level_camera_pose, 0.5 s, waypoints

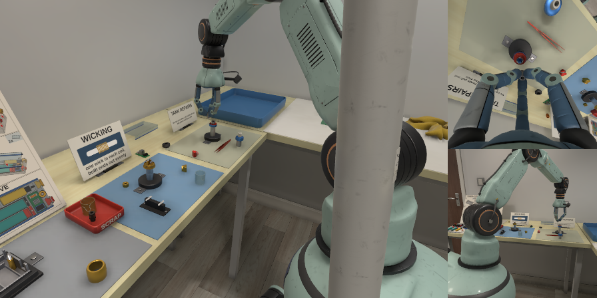R -31 304 905, -1 100 -1, -38 -1 -92, 6, tips 0 -10 146, 9 5 146, -10 6 146. Base. Camera 407, 3 44 90, 100 -6 0
R492576476499600499462499408006t500500500i500500500m500500500 B500500500

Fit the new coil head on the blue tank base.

R496578478500600499462499408019t500522486i473484478m528484478
